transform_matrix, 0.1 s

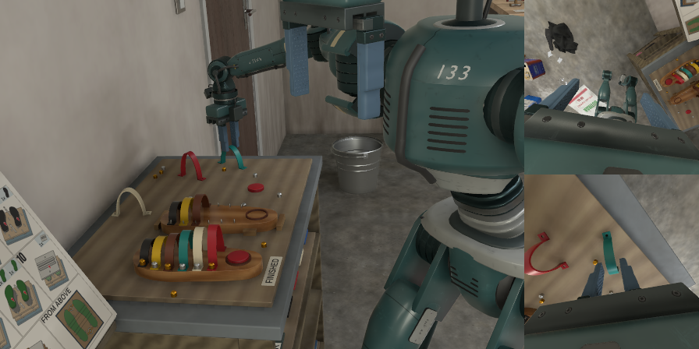R 86 -752 72, 0 1 -100, -95 -32 0, 29. L 390 146 444, 0 0 -100, 0 -100 0, 110. Base. Camera 745 638 605, -44 -81 -38, -86 50 -7
right matrix: 0.316 -0.949 -0.002 0.086 -0.949 -0.316 0.007 -0.752 -0.008 0.000 -1.000 0.072; gripper: 0.029
left matrix: 1.000 0.001 0.001 0.390 0.001 -1.000 -0.001 0.146 0.001 0.001 -1.000 0.444; gripper: 0.110
base: 0.000 0.000 0.000

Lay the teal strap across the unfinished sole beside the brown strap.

right matrix: 0.315 -0.949 -0.002 0.086 -0.949 -0.315 -0.001 -0.752 0.000 0.003 -1.000 0.072; gripper: 0.012
left matrix: 1.000 0.001 0.001 0.390 0.001 -1.000 0.000 0.147 0.001 0.000 -1.000 0.443
